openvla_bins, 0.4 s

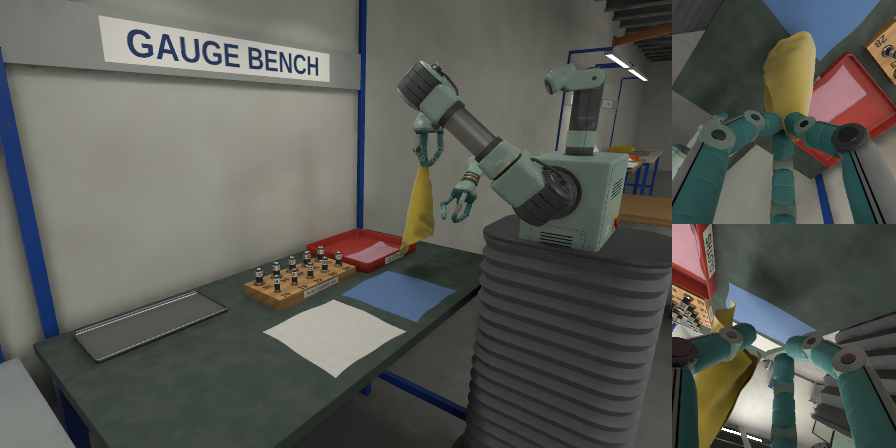R 421 -23 1421, -46 83 -31, 75 18 -64, 20, tips 0 -34 146, 9 5 147, -9 5 147. L 282 -195 1240, 0 96 27, -85 14 -50, 4, tips 0 9 147, 9 -6 147, -9 -6 147. Base. Camera 1372, 0 -97 -26

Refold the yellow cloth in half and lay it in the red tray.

128 128 128 127 128 128 35 128 128 128 128 128 128 128 128 128 128 128 128 128 125 127 3 128 128 128 128 128 128 128 128 128 128 128 128
